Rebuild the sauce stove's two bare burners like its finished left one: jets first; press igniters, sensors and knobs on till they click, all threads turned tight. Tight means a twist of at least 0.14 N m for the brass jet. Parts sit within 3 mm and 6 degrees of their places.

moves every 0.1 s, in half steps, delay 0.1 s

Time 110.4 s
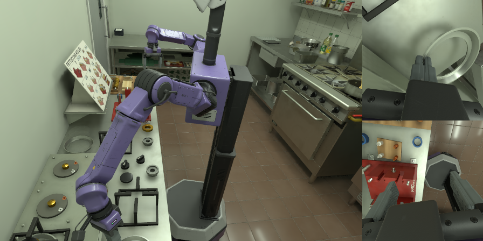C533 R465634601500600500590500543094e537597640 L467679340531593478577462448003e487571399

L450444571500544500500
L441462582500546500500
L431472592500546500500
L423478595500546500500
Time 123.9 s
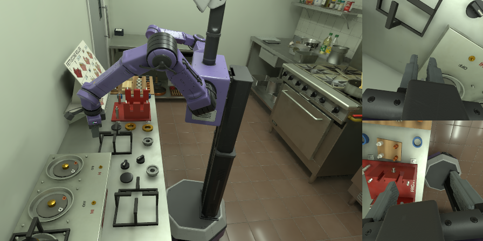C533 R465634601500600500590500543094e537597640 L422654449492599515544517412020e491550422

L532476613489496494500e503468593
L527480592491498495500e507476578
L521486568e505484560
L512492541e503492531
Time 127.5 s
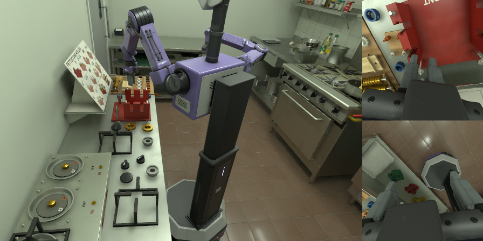C533 R557634636500600500594500467094e637597613 L438650567503600509471510405020e463545501

L488512532497500501500
L479522556496500500500
L471530577493500502500
L465538592493498502500
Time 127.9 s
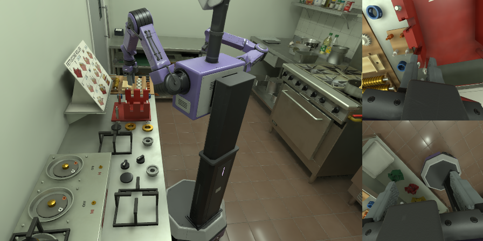C533 R557634635500600500594500467094e637597613 L435652573502600508471508405020e461547505

L463546597492498503500
L461556597492498503500
L463564591492498503500
L471574577
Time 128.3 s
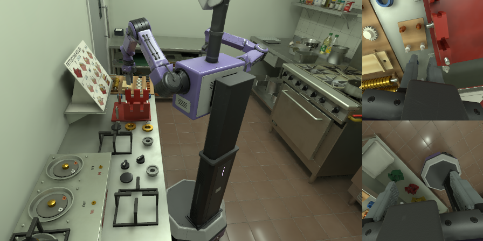C533 R557634636500600500594500467094e637597613 L429660589501600502472503404020e458559520

L477578560497500503500
L486570537
L492554521
L497532507
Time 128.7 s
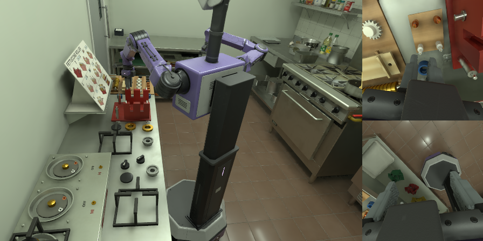C533 R557634636500600500594500467094e637597613 L426673599500600500472500404020e456576532

hold
L499504497500500500500
hold
hold
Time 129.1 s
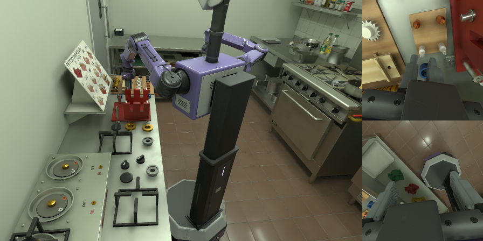C533 R557634636500600500594500467094e637597613 L426675599500600500472500404020e456578533

L500500500
L500508500
L501526503
L503540503
L501548503
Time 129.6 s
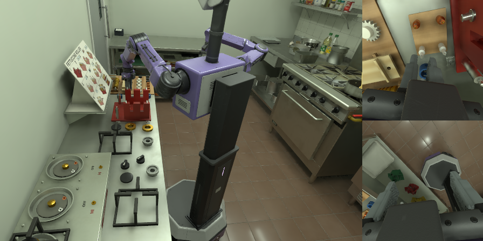C533 R557634636500600500594500467094e637597613 L426676599500600500472500404020e455578533

L499540502
hold
hold
hold
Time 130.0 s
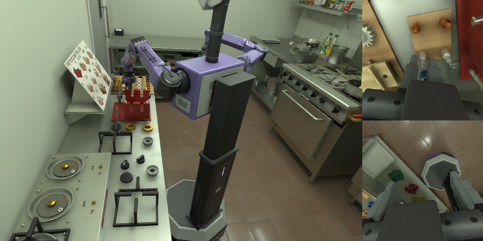C533 R557634636500600500594500467094e637597613 L426683599500600500472500404020e455583535

hold
L500500500500500500481
hold
hold
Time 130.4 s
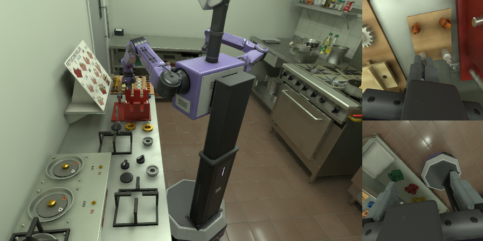C533 R557634636500600500594500467094e637597613 L426683599500600500472500404006e455583535

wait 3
L501482498
L501460498500498500500
L501428496500494500500
L502404490500490500500e517436479
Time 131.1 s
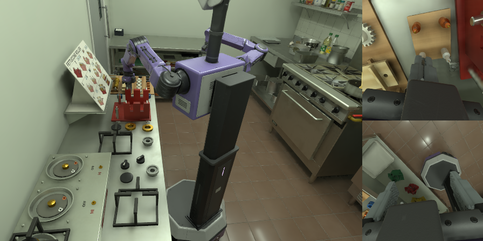C533 R557634636500600500594500467094e637597613 L426681599500600500472500404006e455581534

L502388477500486500500
L504384461500484500500
L508390439498478499500
L510402418498472499500
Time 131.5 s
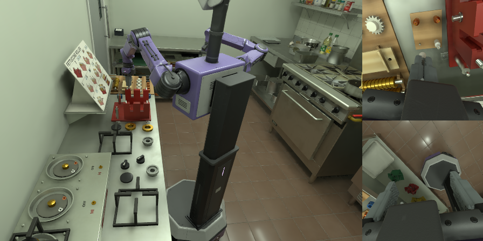C533 R557634636500600500594500467094e637597613 L426664596500600501479500402006e458569529

L512420400498468499500
L513436387498466499500
L514456385499468497500
L514470390499472497500
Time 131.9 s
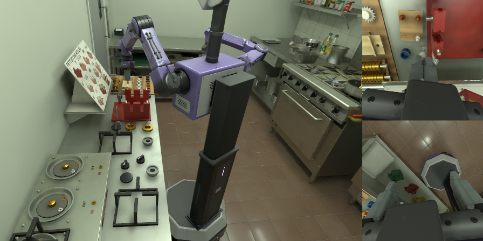C533 R557634636500600500594500467094e636597613 L428649579499600501498501400006e463550513

L511482410498478499500e528454444
L507490432498484499500e526468461
L504494461498490499500e516482480
hold
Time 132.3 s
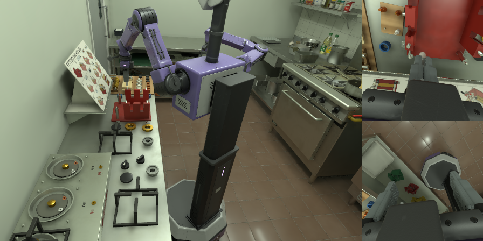C533 R557634636500600500594500467094e637597613 L429646566500600501509501400006e467545506

hold
hold
hold
hold
L501500498 B500500506
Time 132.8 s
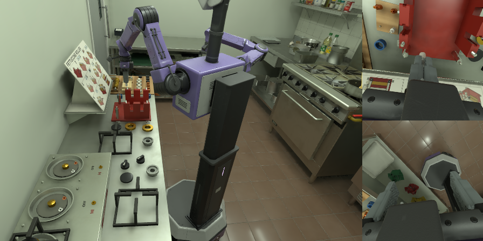C533 R557634636500600500594500467094e637597613 L430645563500600500511500401006e467544505

B500500518
B500500532
R496498499 L497500497 B500500545
R494498498 B500500556
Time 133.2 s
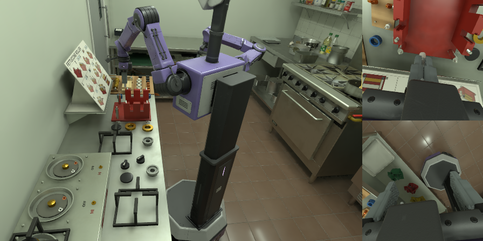C533 R550634636499600500596500472094e628597619 L427645556500600500517500401006e468544498

L497500497 B500500566
L499500497 B500500572
R498500499 L499500497 B500500577
B500500580
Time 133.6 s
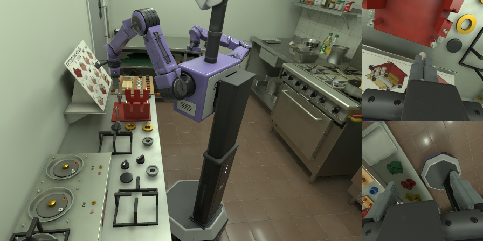C533 R525634633500600500600500491094e604596632 L419645531500600500535500407006e471544481

B500500581
B500500580
B500500576
B500500569
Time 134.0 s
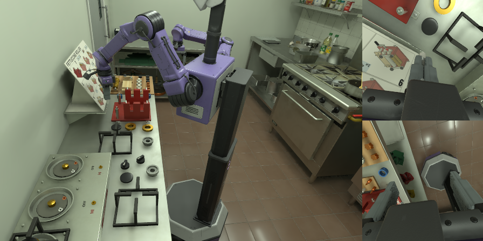C533 R496634623500600500599500514094e574596640 L417645499500600500556500417006e478544463

B500500560
R502500501 B500500550
B500500539
R504500501 L501500503 B500500525
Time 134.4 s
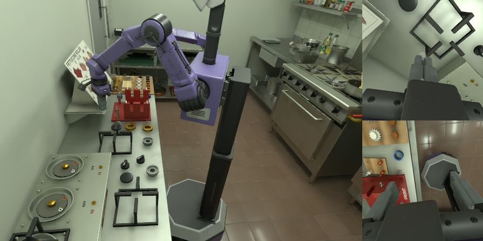C533 R480634613500600500596500529094e557596641 L419645479500600500568500426006e484544454

B500500512
R503500503 L500500504
L500498504
hold
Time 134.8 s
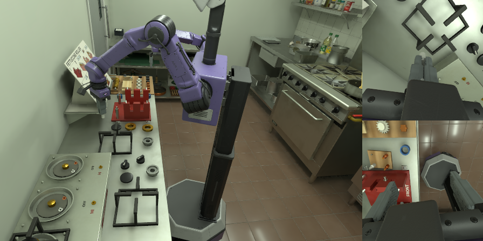C533 R475634609500600500594500533094e551596641 L421645473500600500571500430006e487544451

hold
hold
L500502478500494500500
L499506452500486500500
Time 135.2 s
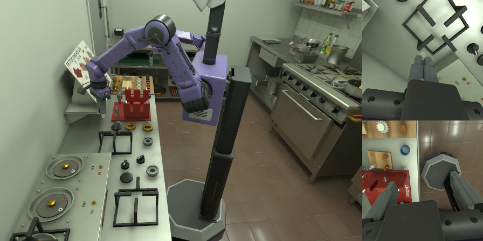C533 R475634609500600500594500533094e551596642 L421645473500600500571500430006e487544451

L497510418500474500500
L495514389500466500500
L494518369500460500500
L496520359500456500500
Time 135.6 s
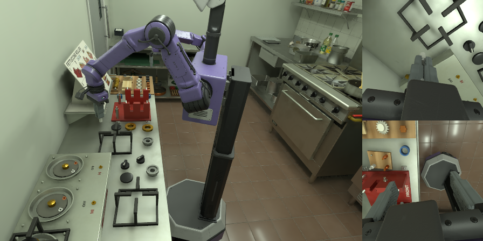C533 R475634610500600500594500533094e551597642 L420647462500600500579500439006e487543446

L494518357498456499500e495508457
L494518357498456499500e492512459
L494518357498456499500e488516457
L495520355498454499500e488520453
